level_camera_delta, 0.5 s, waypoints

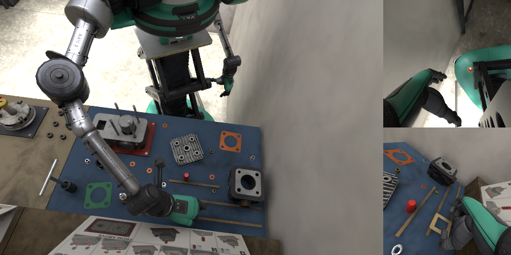R 24 707 101, 0 100 6, 99 0 -11, 30, tips 16 16 107, 16 78 108, 6 44 74, -10 40 66, -21 39 60. L 191 886 749, -48 76 44, -65 -65 40, 96, tips 15 12 123, 21 -106 124, 4 -106 125, -13 -107 122, -28 -104 102. Base. Camera 1522, 5 87 48, 100 -6 0

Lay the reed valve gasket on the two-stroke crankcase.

R497530499500500500500t500500500i499500500m500500500r499500500l500500500 L500500500 B500500500
